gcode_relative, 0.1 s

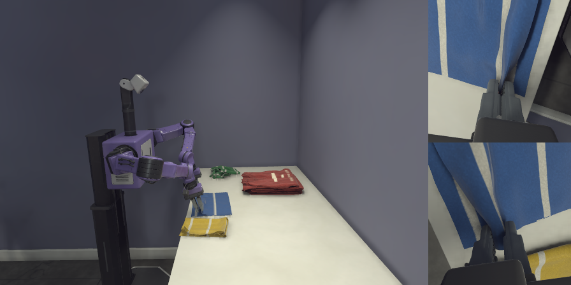R 417 -150 835, 29 1 -96, 96 1 29, 14. L 385 113 835, 29 0 -96, -96 -1 -29, 5. Base. Camera 559 -1463 1456, -4 98 -21, 100 4 -3

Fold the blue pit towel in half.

T1 G91 G1 X-3.2 Y-0.3 Z3.0 A0.1 B0.4 C0.0 S26.0
T2 G91 G1 X-3.1 Y-0.3 Z2.7 A0.0 B0.3 C0.0 S17.5
